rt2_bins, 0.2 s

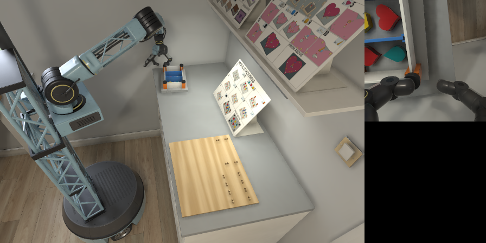R 779 337 77, 2 -2 -100, -78 63 -3, 34, tips 0 -29 154, 30 124 157, 0 29 160, -30 125 157. Camera 50 -967 966, 41 57 -71, 82 -57 1

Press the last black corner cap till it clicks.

0 128 128 128 128 128 129 193 128 127 129 128 128 128 128 128 128 128 128 128
